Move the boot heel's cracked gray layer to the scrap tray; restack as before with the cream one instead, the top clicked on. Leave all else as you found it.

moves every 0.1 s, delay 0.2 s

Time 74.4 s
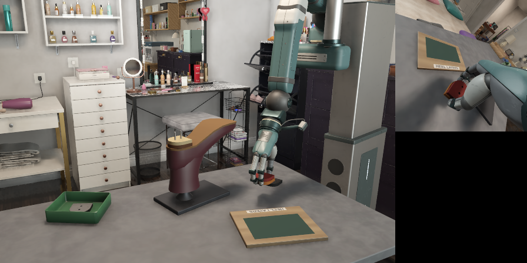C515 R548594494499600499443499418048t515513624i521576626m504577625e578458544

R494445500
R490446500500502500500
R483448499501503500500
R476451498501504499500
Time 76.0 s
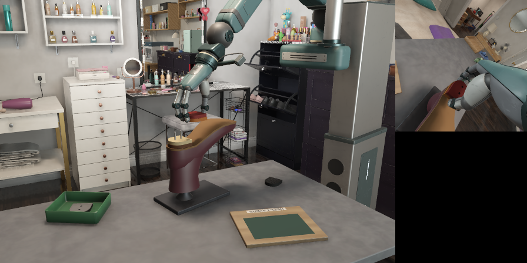C515 R493554486500600500426500433048t515513624i521576626m504577625e565454557

R494508500
hold
hold
R500499500500500500500
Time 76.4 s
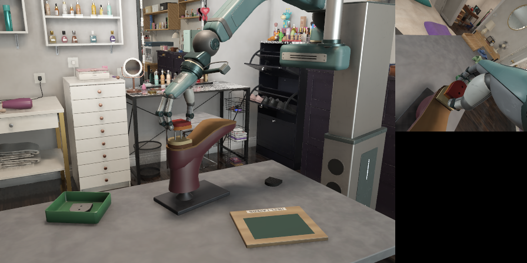C515 R487559485499600500425499434048t515513624i521576626m504577625e563459556

hold
hold
R501501500500499501500
R501503500501498501500
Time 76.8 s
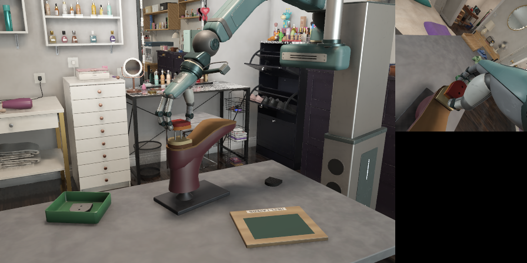C515 R486559485499600500425499434048t515513624i521576626m504577625e563460556

R501504500
R501505500
R501506500
R500505500
